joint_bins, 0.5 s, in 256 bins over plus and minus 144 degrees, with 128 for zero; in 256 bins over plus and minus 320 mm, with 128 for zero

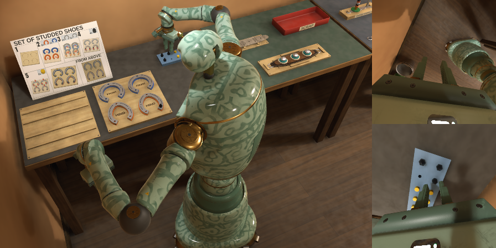R joints 100 71 -104 79 -114 93 -95, 485 -517 55, 0 0 -100, 97 -26 0, 26. L joints 118 90 -109 128 127 -111 52, 343 400 125, 0 0 -100, -38 -93 1, 35. Torso joints 313. Base. Camera -225 915 1303, 25 -59 -77, -92 -38 -1

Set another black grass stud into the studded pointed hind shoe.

127 128 128 128 128 127 128 60 128 128 128 128 128 128 128 81 128 128 128 128
